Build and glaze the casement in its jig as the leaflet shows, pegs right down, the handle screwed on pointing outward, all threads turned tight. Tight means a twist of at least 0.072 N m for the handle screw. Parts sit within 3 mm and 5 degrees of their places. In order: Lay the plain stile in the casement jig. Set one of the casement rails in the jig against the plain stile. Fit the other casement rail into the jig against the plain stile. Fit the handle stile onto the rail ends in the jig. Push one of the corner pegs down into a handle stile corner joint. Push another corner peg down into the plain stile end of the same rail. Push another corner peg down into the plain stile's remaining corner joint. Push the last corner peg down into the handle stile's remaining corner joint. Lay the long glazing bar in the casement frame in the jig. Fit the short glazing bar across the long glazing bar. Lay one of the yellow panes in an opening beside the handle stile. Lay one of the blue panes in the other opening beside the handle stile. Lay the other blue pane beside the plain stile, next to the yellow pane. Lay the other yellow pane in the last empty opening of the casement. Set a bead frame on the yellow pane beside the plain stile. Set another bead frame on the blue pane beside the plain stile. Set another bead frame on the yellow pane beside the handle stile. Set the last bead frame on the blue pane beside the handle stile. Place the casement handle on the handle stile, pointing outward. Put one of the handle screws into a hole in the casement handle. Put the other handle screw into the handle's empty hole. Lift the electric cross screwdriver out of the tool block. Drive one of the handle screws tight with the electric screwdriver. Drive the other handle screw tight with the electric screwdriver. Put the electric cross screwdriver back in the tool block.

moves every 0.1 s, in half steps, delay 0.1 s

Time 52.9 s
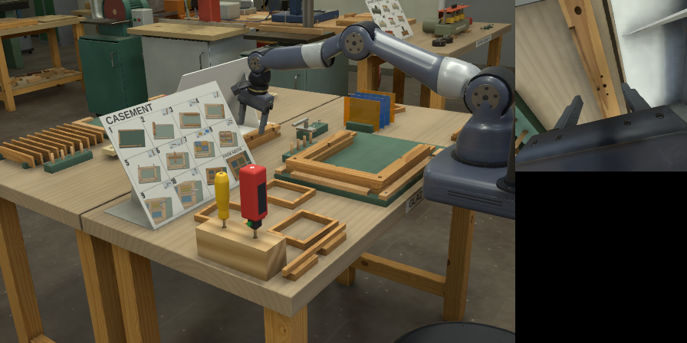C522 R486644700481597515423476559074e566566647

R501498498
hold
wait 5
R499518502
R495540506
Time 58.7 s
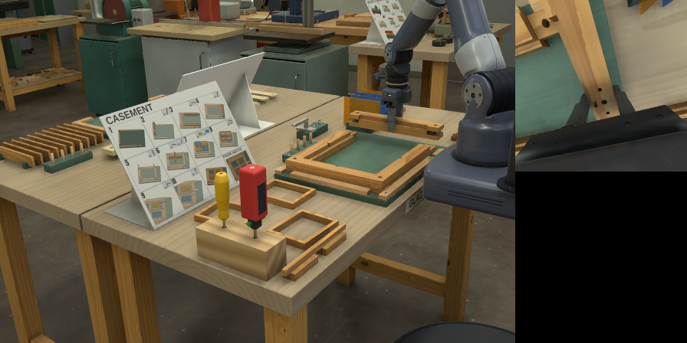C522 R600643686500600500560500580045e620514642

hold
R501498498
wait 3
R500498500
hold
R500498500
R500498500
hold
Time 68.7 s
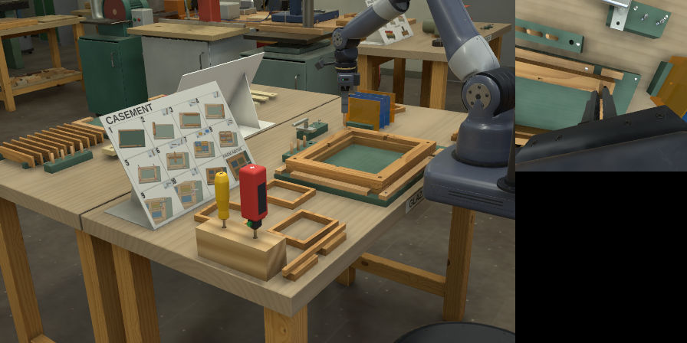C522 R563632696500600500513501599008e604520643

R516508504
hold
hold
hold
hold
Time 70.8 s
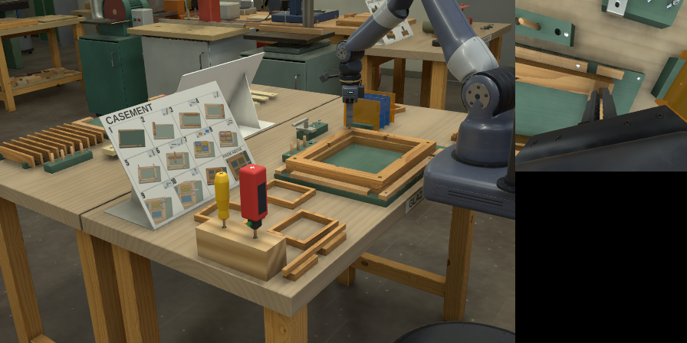C522 R566642696501600500512500599008e603524647

R501518498
R502512499
R502508499
R502506499
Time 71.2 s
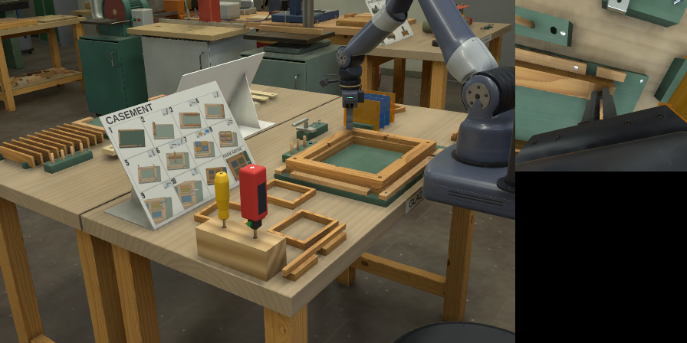C522 R566645696501600500512500599008e602526649

hold
hold
R502504499500500500510
R502500499501500502509
hold
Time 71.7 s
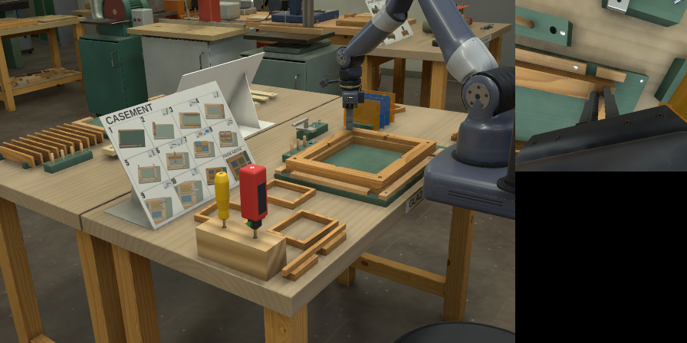C522 R566646696501600500512500599017e602526649

hold
hold
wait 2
R500478500
R498462499500500500505
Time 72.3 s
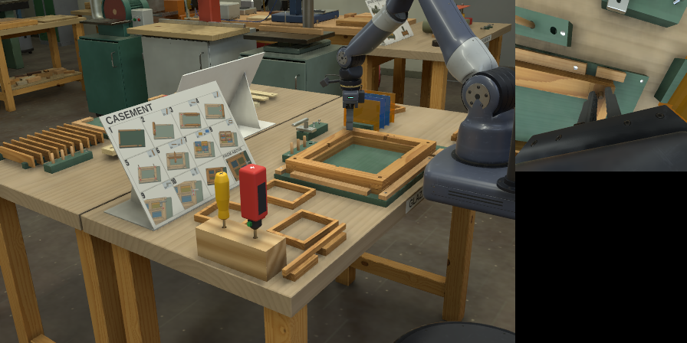C522 R566645696500600500512500599017e602526649

R487470491
R468488484
R436496473
R410498462
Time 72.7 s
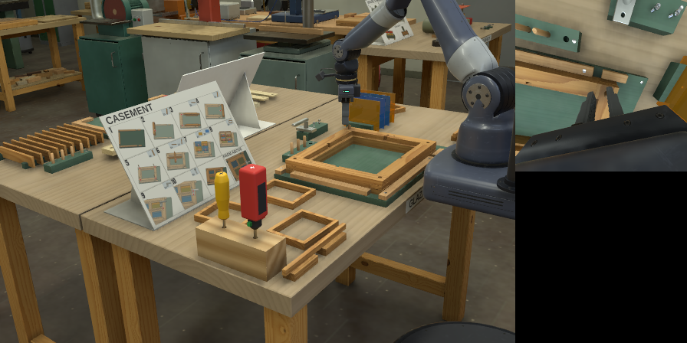C522 R560640694500600500512500599022e602524646

R395498456
R397498455
R411500461
R431498470
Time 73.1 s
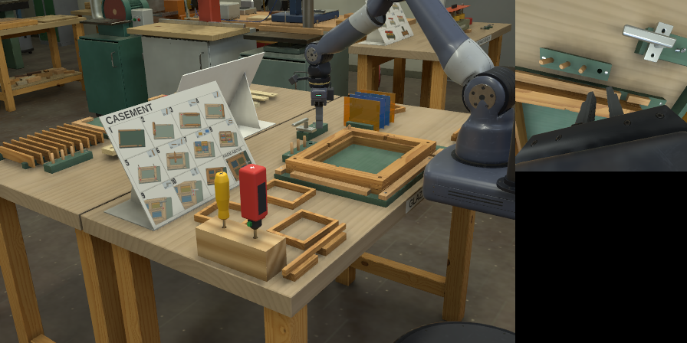C522 R538640685501600500512500599022e591528642

R452498479
R471498488
R488498493
hold
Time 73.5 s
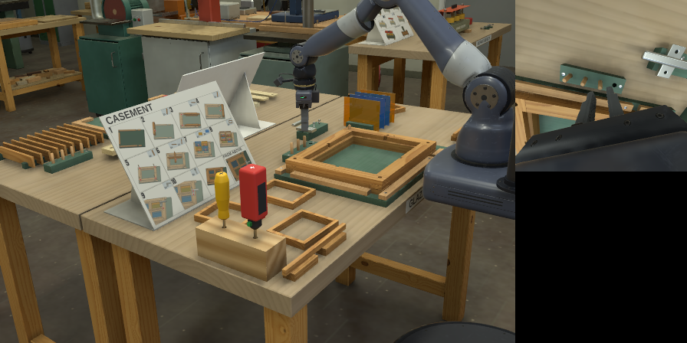C522 R528640681500600500512500599022e585532640

hold
R502498501
hold
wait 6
R502520499
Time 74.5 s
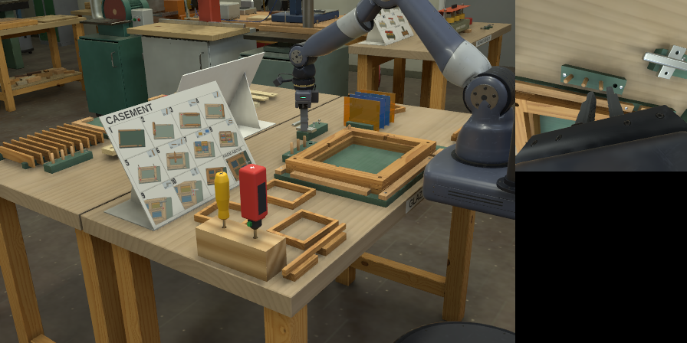C522 R528640681500600500512500599022e584532640

R502540499
R503542497
R502526499500500500500
R502514499
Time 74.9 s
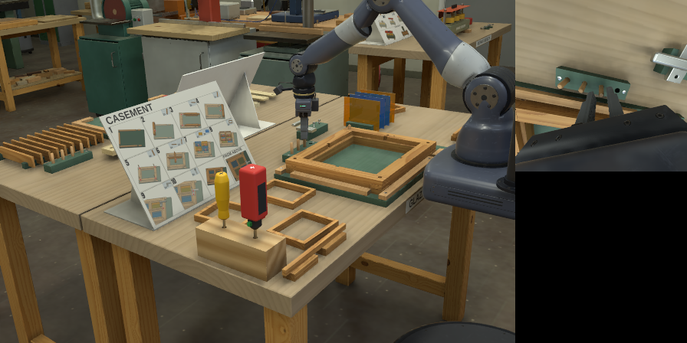C522 R528647681500600500512500599022e582535641

hold
hold
R504498499500500500478
hold
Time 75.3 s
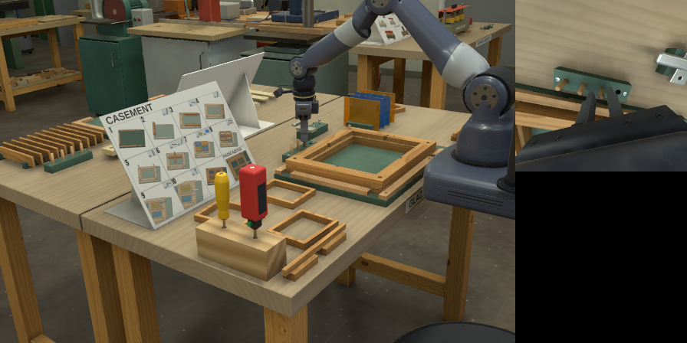C522 R528648681501600500512500599022e582536642

hold
hold
hold
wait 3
R502476499
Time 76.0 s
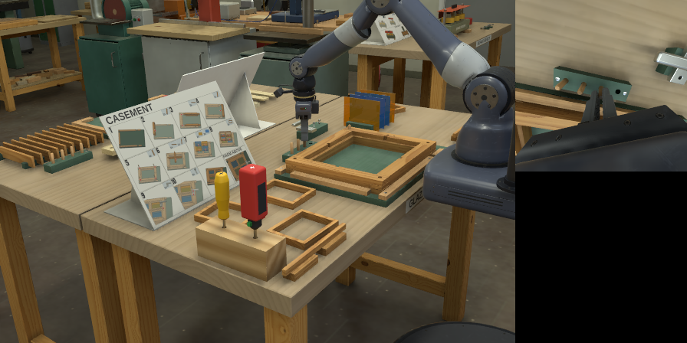C522 R528648681501600500512500599008e582536642

R502454499
R502438499
R501432498
R500438485500494500500
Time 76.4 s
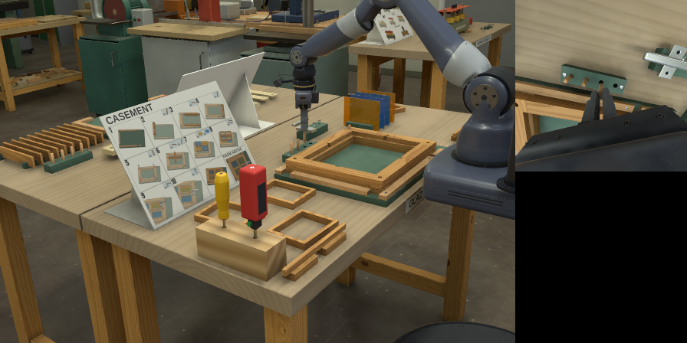C522 R528638681500600500512500599008e584532640

R497450468500488500500
R490474436500480500500
R482490409498472501500
R478496390498466501500
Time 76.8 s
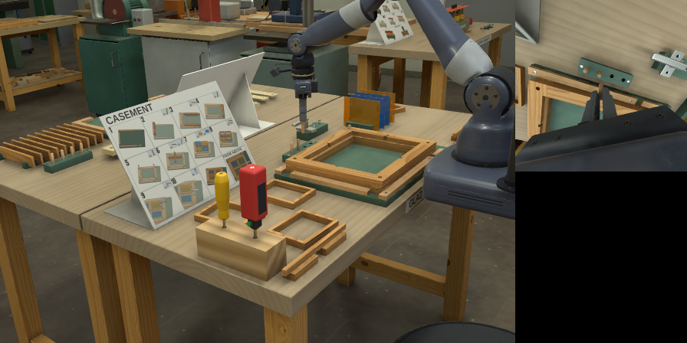C522 R526630671500600500501500600008e587526634

R479498379500462500500
R480500383500464500500
R481498393498468501500
R483502415498474501500
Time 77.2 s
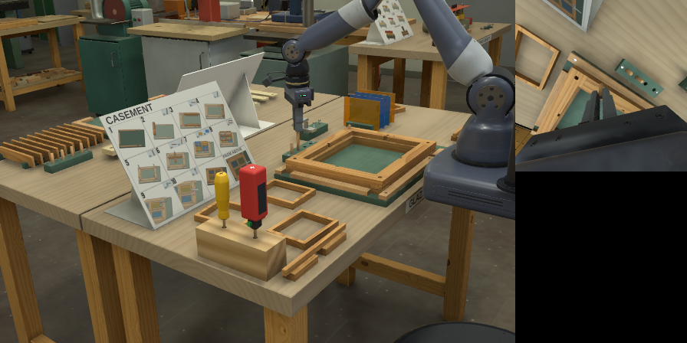C522 R521630646501600501474500597008e586522622

R489506434498478501500
R496514464498488501500
R500518485500496500500
R501514498500498500500
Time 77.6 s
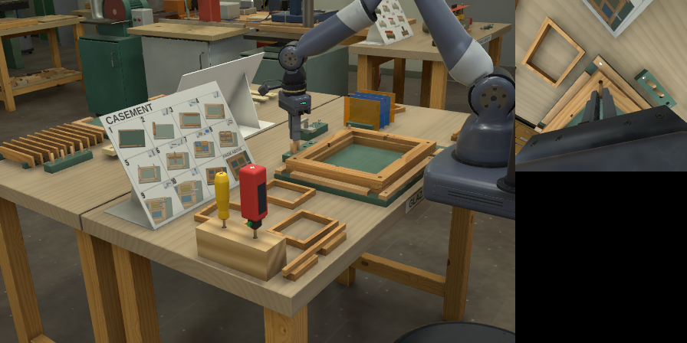C522 R518632634500600500461500592008e584522616

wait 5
R502498501
hold
hold
R502498501
hold
hold
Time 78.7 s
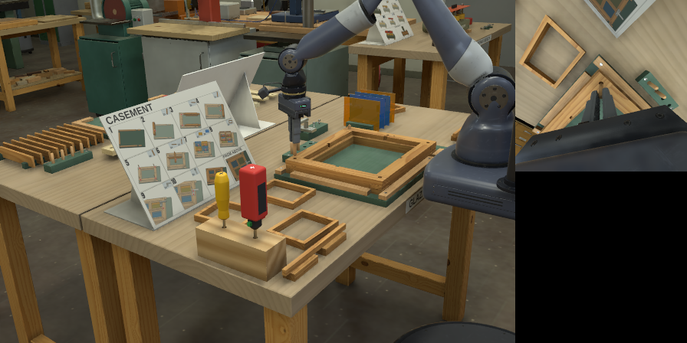C522 R518633634501600500461500592008e583523616

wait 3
R502506499
R502514499502500499500
R502516499
R502512499
hold
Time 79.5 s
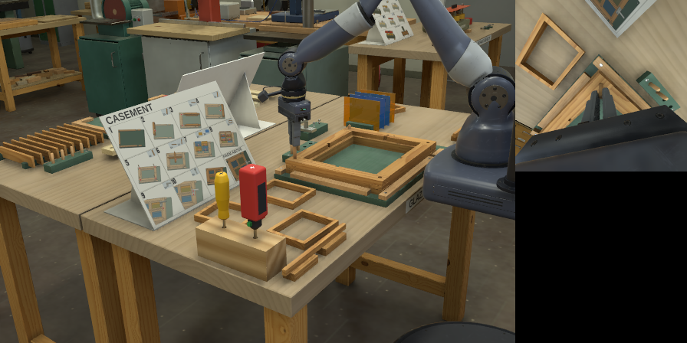C522 R518636634501600501461500592008e582524616

R502500501
hold
hold
R502510499
R502524499
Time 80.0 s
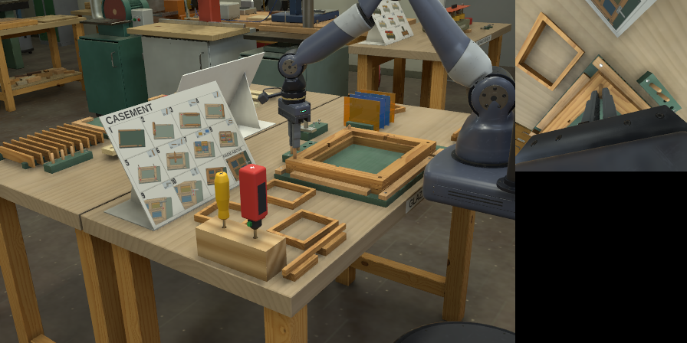C522 R518637634501600501461500592008e581524616

R502530501
R502526501
R502520501
R502516499
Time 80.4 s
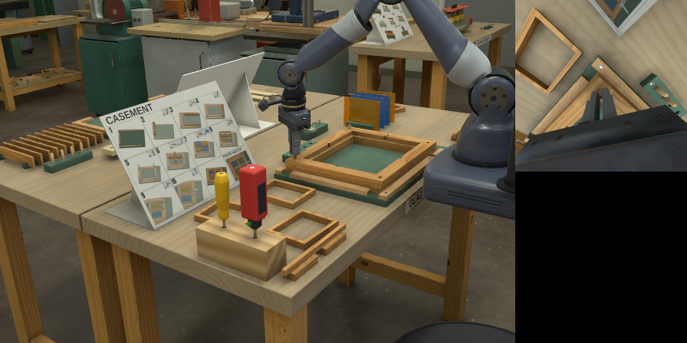C522 R518643634501600501461500592008e579527617

R502512499
R502510499
hold
R502504501
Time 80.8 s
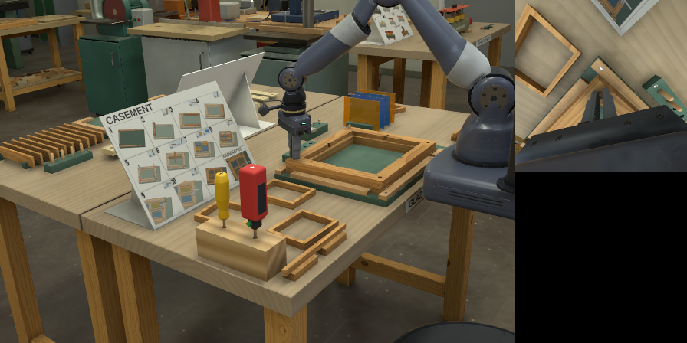C522 R518645634501600501461500592008e577528617

hold
hold
R502500499500500500510
R502498499500500500509
hold
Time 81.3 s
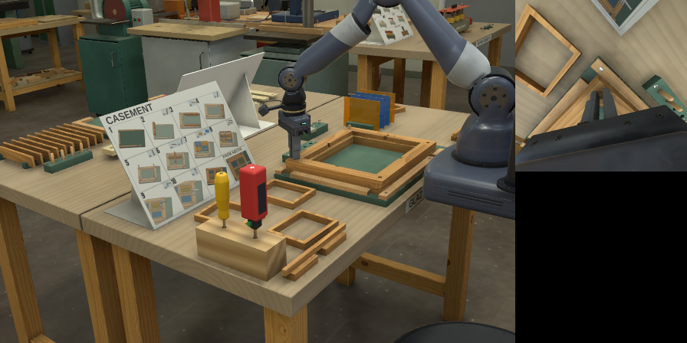C522 R518645633501600501461500592014e577528617

R502496501501500502500
hold
hold
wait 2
R501480502
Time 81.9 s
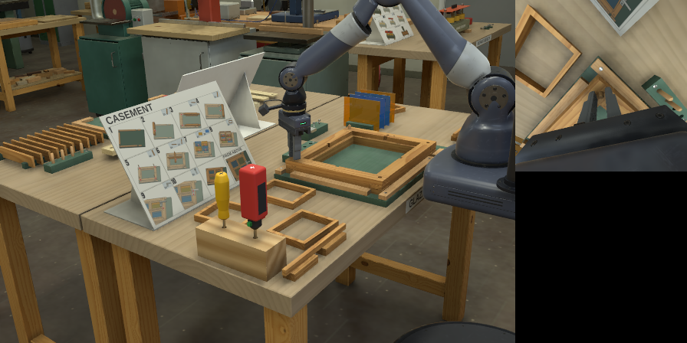C522 R518645634500600501461499592017e578528617

R502460508500496500515
R502454527500488500500
R501462546500480500500
R501476566500472500500
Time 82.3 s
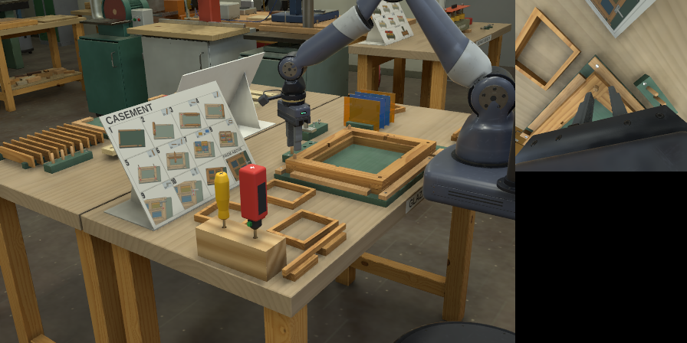C522 R518638638500600501455499589032e580525617

R501490581500464500500
R501498587500460500500
R500502585500462500500
R501508573500468500500
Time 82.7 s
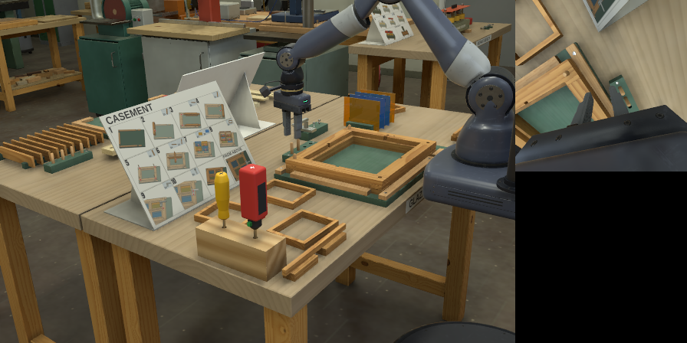C522 R517636655500600501433500574032e581527625

R502514556500474500500
R502516537500482500500
R502512522500490500500
R501504510
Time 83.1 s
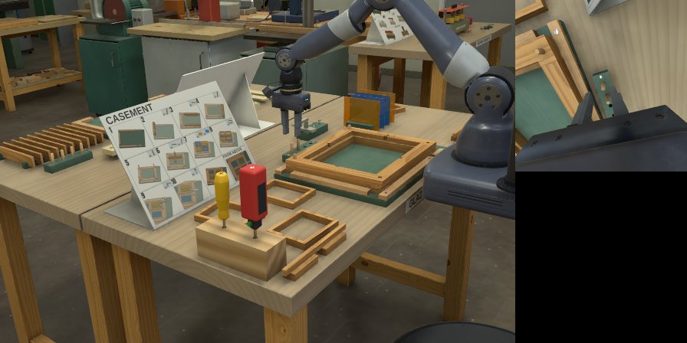C522 R517639666500600500421500561032e579532632

R501500504
hold
hold
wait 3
R504520499500498500500
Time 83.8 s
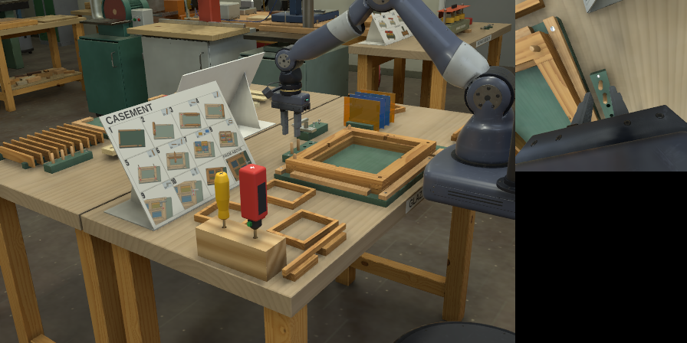C522 R517639667500600500421500561032e579533633

R506540498
R504542499
R502530499
R502514499
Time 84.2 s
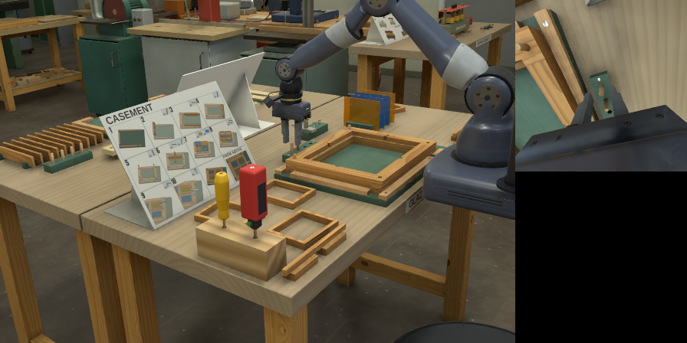C522 R518647667501600500420501560032e577536634

hold
hold
R502498499500500500468
hold
hold
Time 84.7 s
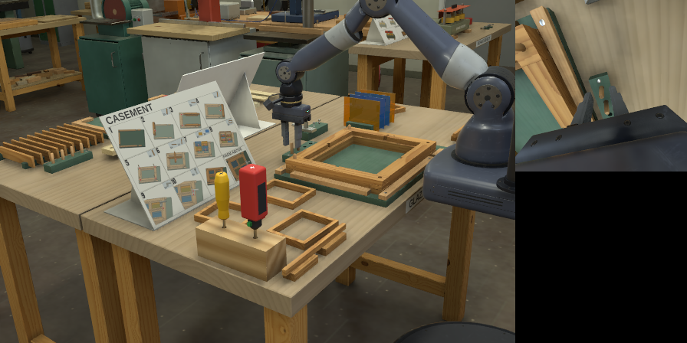C522 R518648666500600500420500560029e576537634

hold
hold
hold
hold
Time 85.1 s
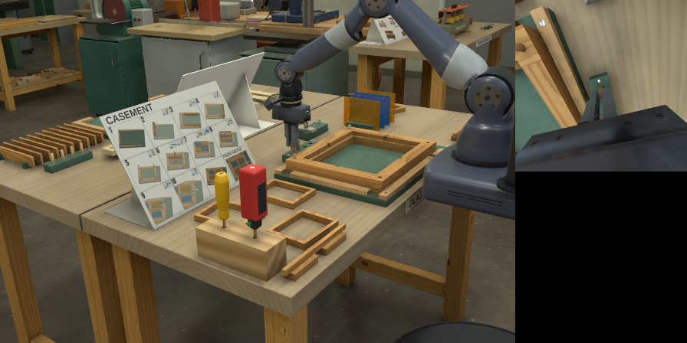C522 R518648666501600500420500560008e576537634

hold
R502478499
R504458499
R511444488
R521438473
R536428454
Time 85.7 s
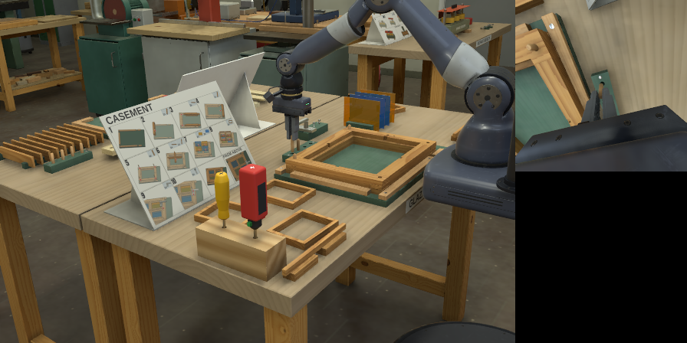C522 R518641665500600500420500560008e579532632

R552424435
R565440416
R572466406
R575484401
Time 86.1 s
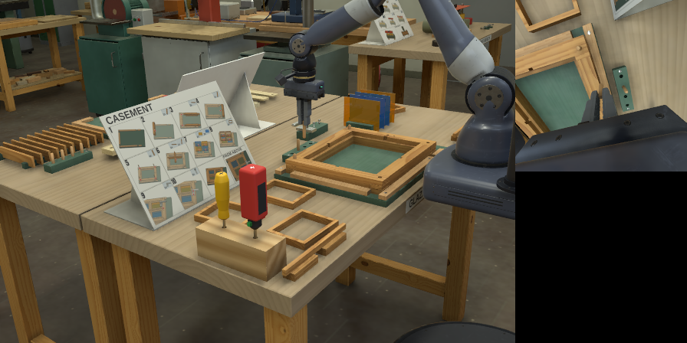C522 R528626652500600501420500560008e591518622

R578494398
R578500398
R578500396
R578500398498500501500
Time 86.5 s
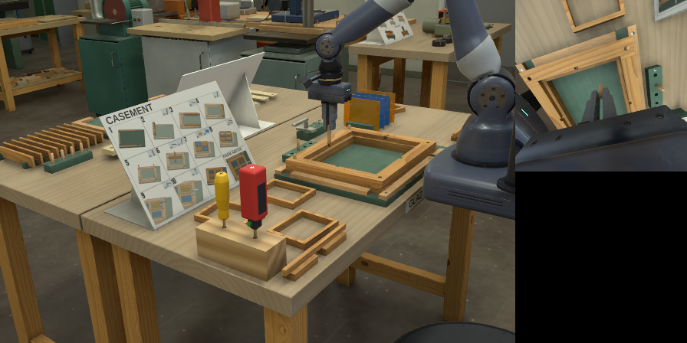C522 R544624630500600501420500560008e605509611

R577502400
R574512405
R568524411
R556530427
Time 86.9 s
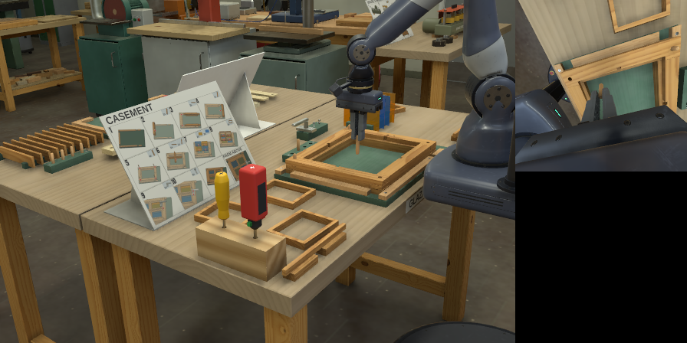C522 R561625608500600501420499560008e618504602

R544532443
R529526462
R518518476
R507508490
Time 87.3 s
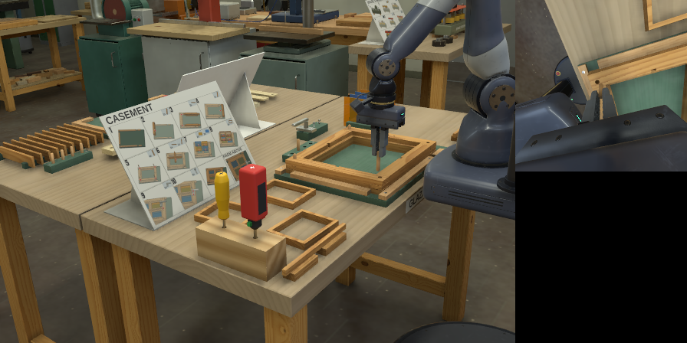C522 R570632595500600501420499560008e620504598

R503502497
hold
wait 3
R499500502
hold
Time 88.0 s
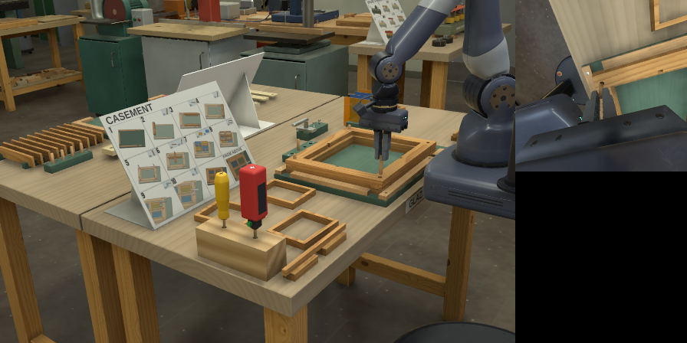C522 R571633593500600500420500560008e619504598

hold
hold
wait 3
R502508501
R502516501501500498500
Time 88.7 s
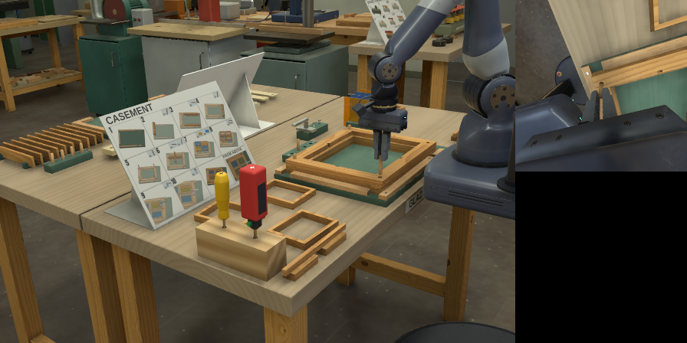C522 R571633593500600500420500560008e619504598

R501516502
R498512501
hold
hold
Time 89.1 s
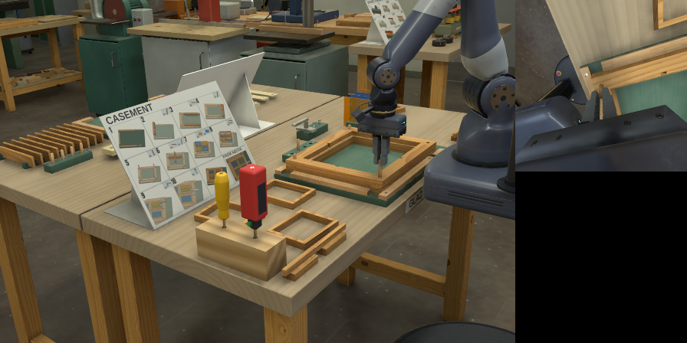C522 R571636593501600501420500560008e615505598

hold
R502512501
R502524501
R501528502
R500528500
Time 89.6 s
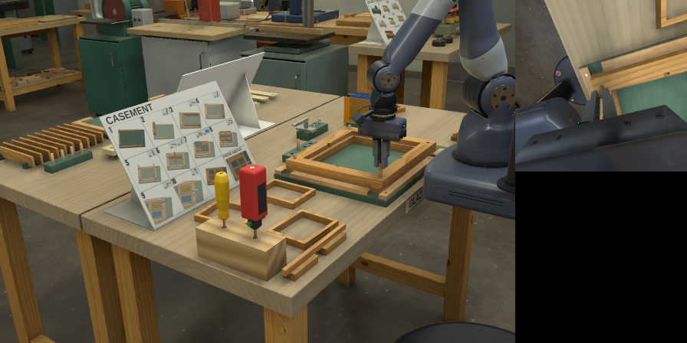C522 R571639593501600501420500560008e612506597

R500524500
R502518501
R501512502
R501510502
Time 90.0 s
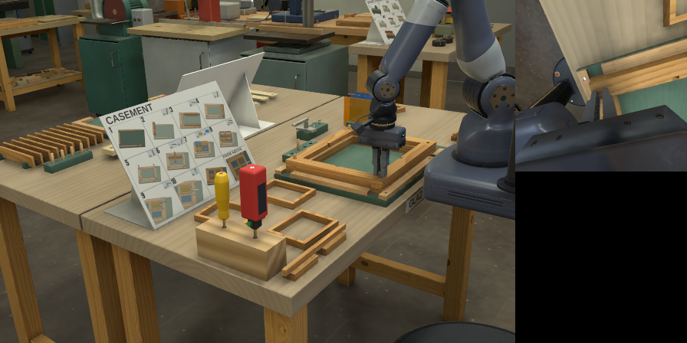C522 R571644593501600501420500560008e605508597

hold
hold
R502502499500500500510
R502500499500500500509
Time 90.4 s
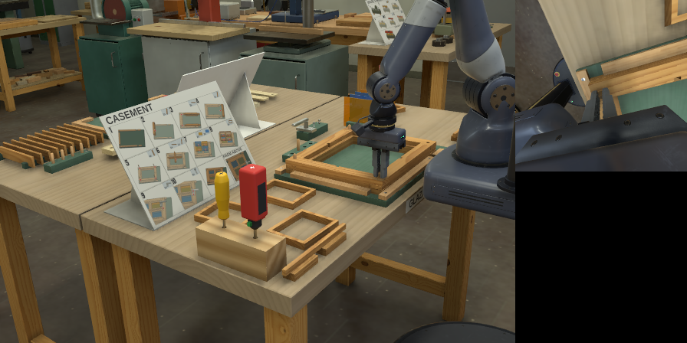C522 R571645593501600501420500560008e604509597

hold
hold
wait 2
R499480504
R495460510498500501515
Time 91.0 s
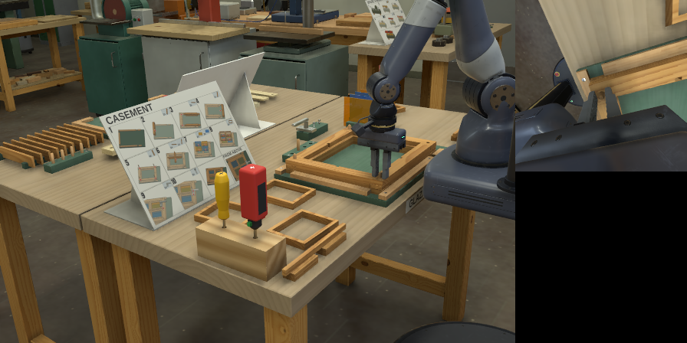C522 R571645593501600501420501560017e605509596

R484452530
R472452552500500500500
R456456576
R446464591
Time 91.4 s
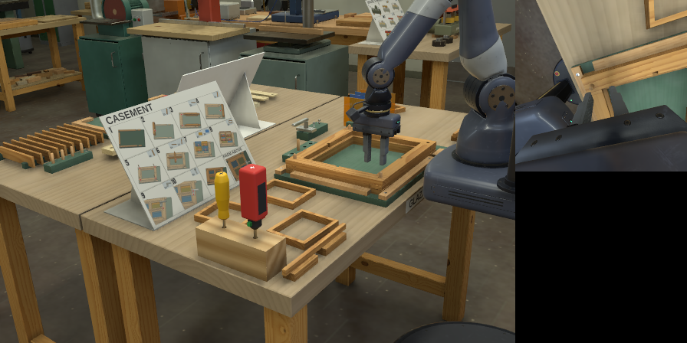C522 R567635600501600500420501560032e613506600

R442480600
R439494605
R437500606
R437500606
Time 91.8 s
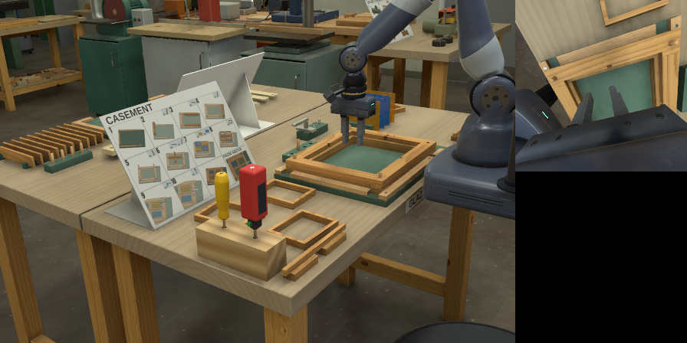C522 R555630621501600499420501560032e608507608

R439502604
R439502604
R440502601501500502500
R440506601
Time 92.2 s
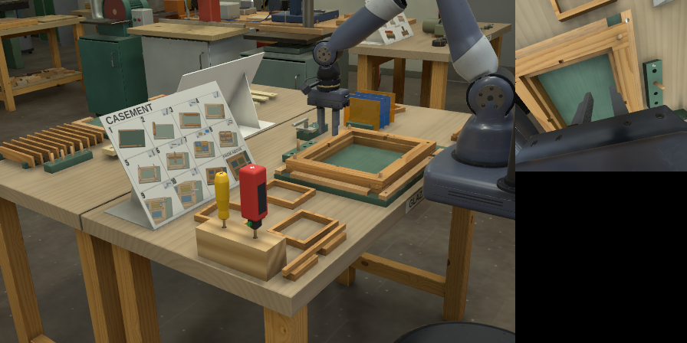C522 R541631644501600499420501560032e597514619

R443516596
R449526588
R458530571
R470530553
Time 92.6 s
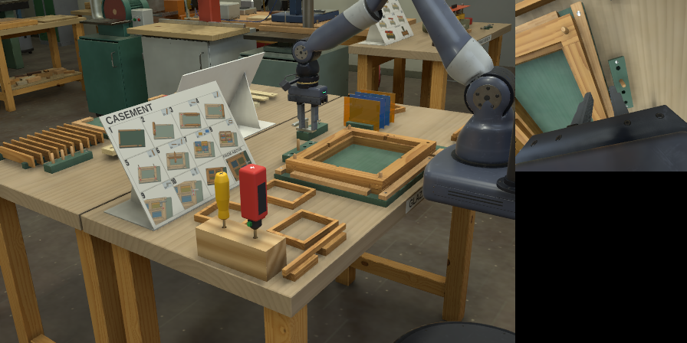C522 R528634665501600499420501560032e587525631

R479524535
R488516522
R497506509
hold
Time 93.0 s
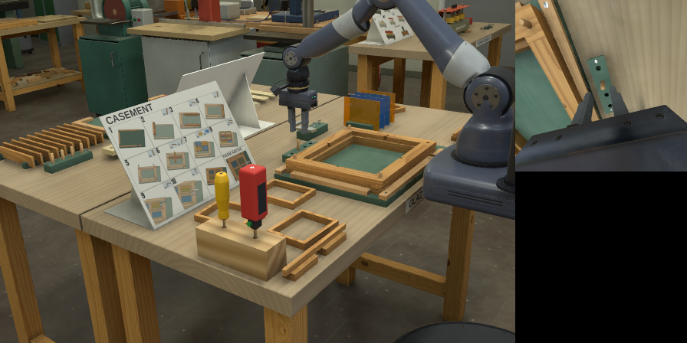C522 R523640673501600499420501560032e582532636

R502498499
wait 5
R504498499
hold
hold
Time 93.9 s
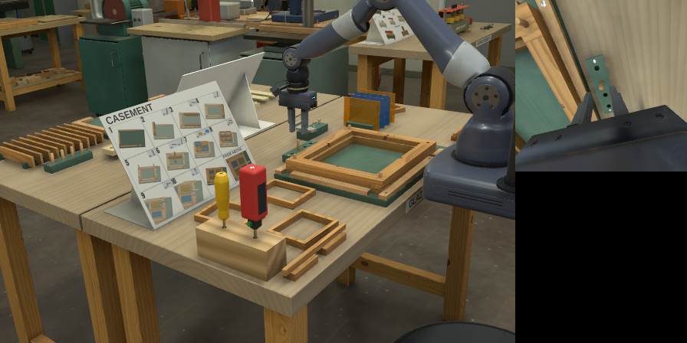C522 R523640674501600500420501560032e582532637

R502498499
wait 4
R502520499
R502538499502502501500
R500538500
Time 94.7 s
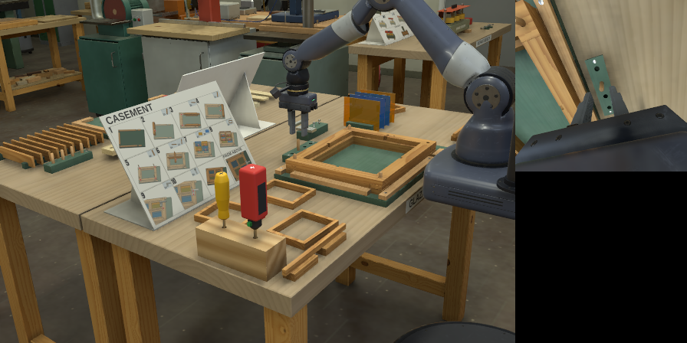C522 R523643674501600500420501560032e581533637

R502528499500500500500
R502514499
hold
hold
